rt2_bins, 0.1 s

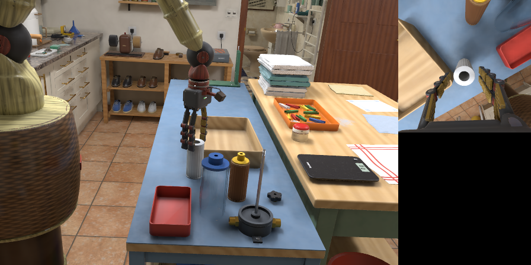R 564 -54 130, 0 -1 -100, -74 -67 0, 76. Base. Camera 241 -1096 597, 28 88 -37, 96 -28 5

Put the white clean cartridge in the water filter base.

0 128 128 124 128 128 128 107 128 128 128
